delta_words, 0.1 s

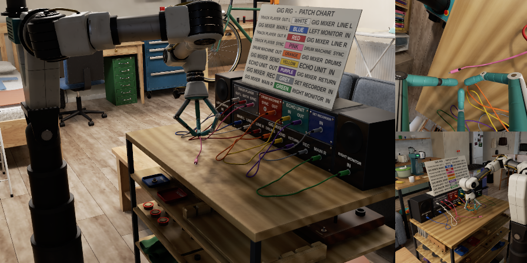R -4 509 1435, 5 94 -33, 87 13 48, 16, tips 0 -15 167, 13 7 168, -12 7 167. Base. Camera 569, -1 31 95, 100 2 0

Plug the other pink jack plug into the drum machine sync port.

R left 8 down 15 near 12 tipaway 1 cw 9 open 1t500500500i500500500m499500500 B500500500
